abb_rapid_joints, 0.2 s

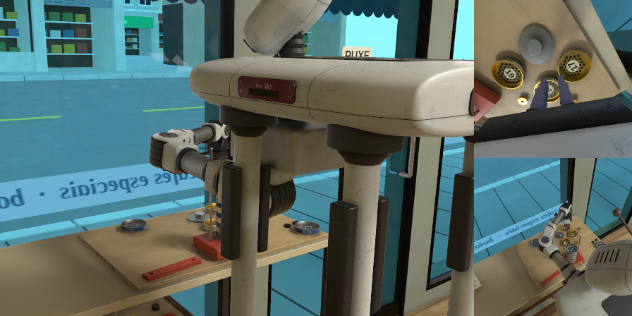R joints -15 97 91 76 83 91 57, 796 -242 94, -1 0 -100, 88 -48 -1, 20. Torso joints 690. Base. Camera -592 682 583, 79 -57 -21, -58 -81 1
MoveAbsJ [-14.6,96.8,91.5,76.1,82.7,90.7,57.1], vmax, fine, tool0;
g_MoveTo 20.1;
Set_torso [689.9];
Set_base [0.0,0.0,0.0];

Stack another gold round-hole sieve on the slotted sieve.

MoveAbsJ [-12.2,95.1,92.9,72.2,84.4,88.9,60.2], vmax, fine, tool0;
Set_base [0.0,-0.2,0.0];
